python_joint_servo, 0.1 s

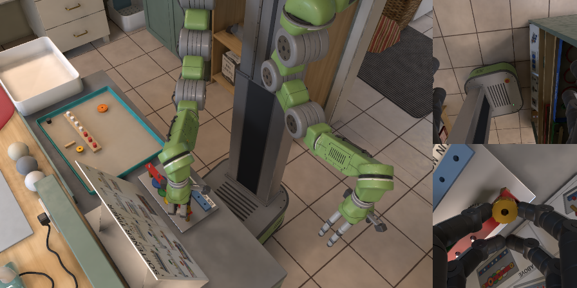R joints -38 37 13 58 128 138 131, 517 147 86, 0 0 -100, 82 57 0, 20, tips 18 -17 146, 18 18 146, -18 7 143, -18 -7 142. L joints 65 -23 82 55 117 152 -145, 245 556 125, 0 0 -100, 96 -29 0, 126, tips 18 74 147, 18 -74 147, -18 -74 147, -18 74 147. Torso joints 789. Base. Camera 905 618 1135, -48 -42 -77, -68 73 2
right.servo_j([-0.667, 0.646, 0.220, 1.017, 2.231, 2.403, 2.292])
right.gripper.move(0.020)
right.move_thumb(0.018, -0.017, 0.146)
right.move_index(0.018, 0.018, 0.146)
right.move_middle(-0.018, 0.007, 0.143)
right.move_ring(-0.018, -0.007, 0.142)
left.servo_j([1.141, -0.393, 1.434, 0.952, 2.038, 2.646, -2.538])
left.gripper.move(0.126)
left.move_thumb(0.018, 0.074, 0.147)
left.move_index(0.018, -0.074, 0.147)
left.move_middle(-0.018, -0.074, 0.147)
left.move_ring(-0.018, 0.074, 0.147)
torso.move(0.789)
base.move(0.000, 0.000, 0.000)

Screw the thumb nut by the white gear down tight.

right.servo_j([-0.668, 0.639, 0.208, 1.047, 2.213, 2.428, 2.498])
right.gripper.move(0.005)
right.move_thumb(0.019, -0.008, 0.143)
right.move_index(0.018, 0.006, 0.142)
right.move_middle(-0.018, 0.007, 0.142)
right.move_ring(-0.018, -0.006, 0.142)
